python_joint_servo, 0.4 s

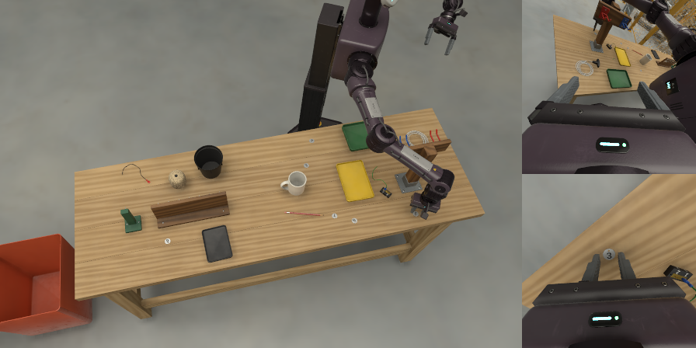R joints 83 65 -96 53 -77 5 -10, 483 -577 26, 0 0 -100, -100 3 0, 33. L joints 61 73 -39 125 -57 45 -83, 386 99 334, -7 -88 -47, -90 -15 42, 110. Torso joints 732. Base. Camera 30 -1468 1729, -14 45 -88, 96 29 0
right.servo_j([1.440, 1.136, -1.683, 0.923, -1.351, 0.092, -0.170])
right.gripper.move(0.033)
left.servo_j([1.071, 1.283, -0.685, 2.174, -0.999, 0.783, -1.443])
left.gripper.move(0.110)
torso.move(0.732)
base.move(0.000, 0.000, 0.000)

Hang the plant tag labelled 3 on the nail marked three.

right.servo_j([1.410, 1.127, -1.697, 0.912, -1.309, 0.110, -0.166])
left.servo_j([1.075, 1.279, -0.685, 2.172, -1.002, 0.783, -1.441])
torso.move(0.730)
